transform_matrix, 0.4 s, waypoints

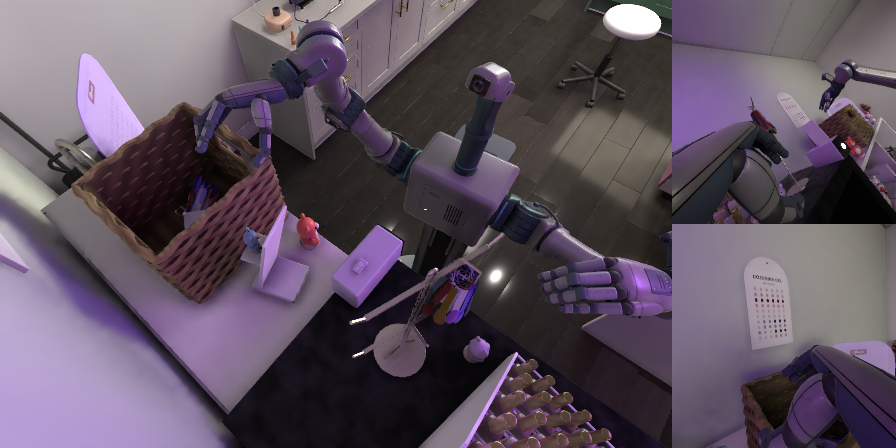R 557 -258 1656, 78 21 -59, 50 -78 38, 73, tips 15 4 122, 21 91 122, 4 92 123, -13 92 120, -28 92 103. L 429 258 1561, 39 -67 -63, -40 49 -77, 50, tips 15 -15 122, 21 -80 123, 4 -80 123, -13 -81 119, -28 -82 106. Camera 769 135 2111, -38 -33 -86, -59 81 -5
right matrix: 0.380 0.496 0.781 0.557 0.585 -0.782 0.212 -0.258 0.716 0.376 -0.588 1.656; gripper: 0.073; thumb: 0.015 0.004 0.122; index: 0.021 0.091 0.122; middle: 0.004 0.092 0.123; ring: -0.013 0.092 0.120; little: -0.028 0.092 0.103
left matrix: -0.827 -0.400 0.394 0.429 -0.557 0.492 -0.669 0.258 0.074 -0.773 -0.630 1.561; gripper: 0.050; thumb: 0.015 -0.015 0.122; index: 0.021 -0.080 0.123; middle: 0.004 -0.080 0.123; ring: -0.013 -0.081 0.119; little: -0.028 -0.082 0.106

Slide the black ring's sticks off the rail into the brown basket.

right matrix: 0.093 0.459 0.884 0.520 0.315 -0.855 0.411 -0.097 0.945 0.240 -0.224 1.662; index: 0.021 0.090 0.122; little: -0.028 0.093 0.103
left middle: 0.005 -0.080 0.123; ring: -0.012 -0.081 0.120; little: -0.028 -0.082 0.107
